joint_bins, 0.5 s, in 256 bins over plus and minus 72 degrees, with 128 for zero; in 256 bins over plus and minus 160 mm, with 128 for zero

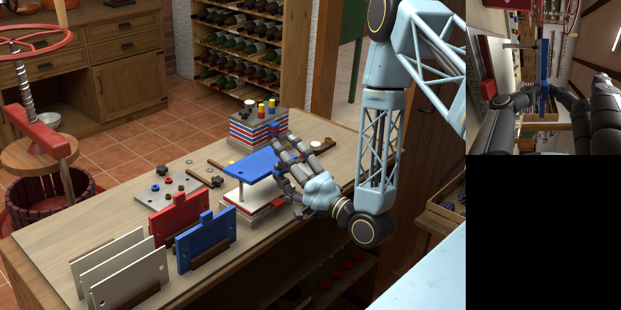R joints 35 73 4 124 -37 -105 -14, 679 -192 152, 100 3 6, -6 0 100, 4, tips 0 -14 174, 30 102 174, 0 14 178, -30 95 176. Torso joints 686. Base. Camera -8 564 810, 65 -56 -51, -66 -75 -1

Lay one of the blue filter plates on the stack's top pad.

131 130 131 127 126 130 125 0 128 128 130 128 128 128 128 128 128 128 128 128 129 128 128 128
